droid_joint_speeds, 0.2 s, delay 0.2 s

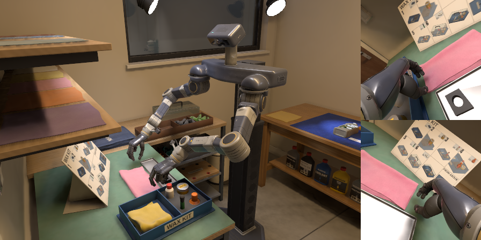R joints 78 65 -116 103 19 -33 63, 498 -256 860, 19 14 -97, 98 1 20, 24, tips 15 27 124, 24 66 126, 6 67 125, -10 41 66, -21 39 60. L joints 27 68 -116 98 10 -63 101, 503 29 856, 19 -9 -98, -98 7 -20, 32, tips 15 -23 124, 23 -70 125, 6 -70 125, -10 -40 66, -21 -39 59. Torso joints 616. Base. Camera 955 988 1576, -49 -80 -35, -85 53 -3

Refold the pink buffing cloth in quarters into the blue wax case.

[0.01, 0.09, 0.02, 0.04, 0.10, 0.00, -0.01, 0.75, 0.000, 0.000, 0.000, 0.000, 0.000, 0.000, 0.000, 0.000, 0.000, 0.000, 0.000, 0.000, 0.000, 0.000, 0.000, -0.02, 0.09, 0.00, 0.05, 0.08, -0.02, 0.03, 0.66, 0.000, 0.000, 0.000, 0.000, 0.000, 0.000, 0.000, 0.000, 0.000, 0.000, 0.000, 0.000, 0.000, 0.000, 0.000, 0.001, 0.000, 0.000, 0.00]
